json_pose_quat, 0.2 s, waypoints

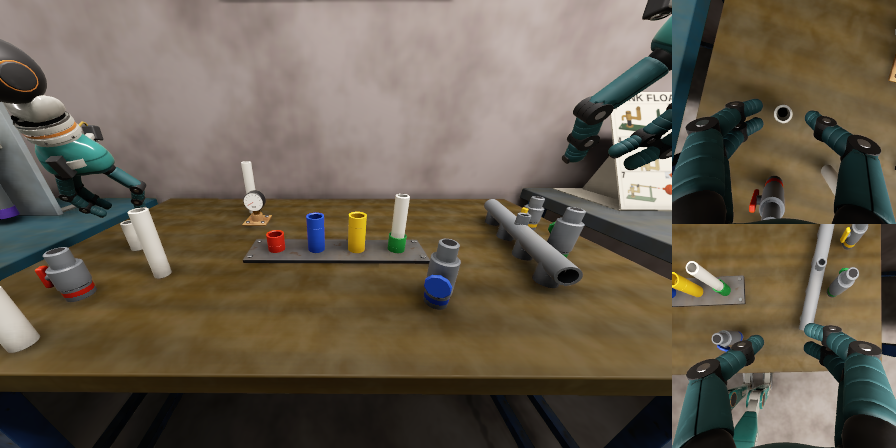R 469 -307 229, 42 1 -91, 1 -100 0, 44, tips 0 -31 145, 12 30 146, -12 30 147. L 629 436 103, 41 9 -91, 21 -98 0, 47, tips 0 33 146, 12 -31 147, -12 -31 147. Base. Head 0 25. Camera 199 0 263, 91 0 -42, 0 -100 0
{"right": {"position": [0.469, -0.307, 0.229], "rotation": [0.003, -0.976, -0.004, -0.217], "gripper": 0.044, "thumb": [0.000, -0.031, 0.145], "index": [0.012, 0.030, 0.146], "middle": [-0.012, 0.030, 0.147]}, "left": {"position": [0.629, 0.436, 0.103], "rotation": [0.022, -0.971, -0.101, -0.214], "gripper": 0.047, "thumb": [0.000, 0.033, 0.146], "index": [0.012, -0.031, 0.147], "middle": [-0.012, -0.031, 0.147]}, "base": [0.000, 0.000, 0.000], "head": [0.001, 0.437]}

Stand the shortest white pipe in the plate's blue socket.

{"right": {"position": [0.469, -0.307, 0.230], "rotation": [0.003, -0.976, -0.004, -0.218], "middle": [-0.012, 0.030, 0.146]}, "left": {"position": [0.629, 0.436, 0.102], "thumb": [0.000, 0.032, 0.146]}}
